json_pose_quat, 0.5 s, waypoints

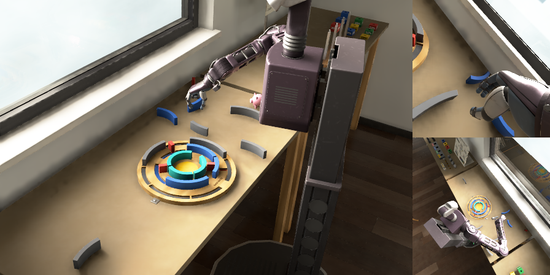R 422 -256 882, 0 2 -100, 100 7 1, 29, tips 12 18 105, 20 60 106, 5 60 105, -8 34 55, -18 32 50. Base. Camera -62 1299 1847, 22 -79 -56, -96 -29 3
{"arm": {"position": [0.422, -0.256, 0.882], "rotation": [0.004, -0.683, -0.730, -0.008], "gripper": 0.029, "thumb": [0.012, 0.018, 0.105], "index": [0.020, 0.060, 0.106], "middle": [0.005, 0.060, 0.105], "ring": [-0.008, 0.034, 0.055], "little": [-0.018, 0.032, 0.050]}, "base": [0.000, 0.000, 0.000]}

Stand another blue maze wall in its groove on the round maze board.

{"arm": {"position": [0.460, -0.346, 0.865], "rotation": [0.001, -0.854, -0.520, -0.003], "thumb": [0.012, 0.019, 0.105], "index": [0.020, 0.061, 0.106], "little": [-0.017, 0.032, 0.050]}}
